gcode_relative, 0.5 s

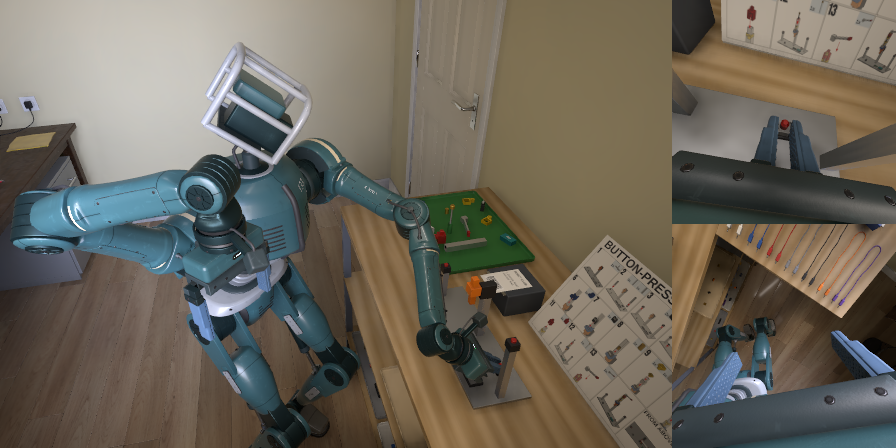R 326 -351 437, 0 0 -100, 0 -100 0, 110. L 637 102 34, 56 56 -61, 71 -71 0, 15. Base. Camera 748 -670 916, -49 67 -56, 82 57 -4

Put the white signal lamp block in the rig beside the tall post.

T2 G91 G1 X0.2 Y0.1 Z-2.3 A-0.3 B0.1 C0.1 S0.0
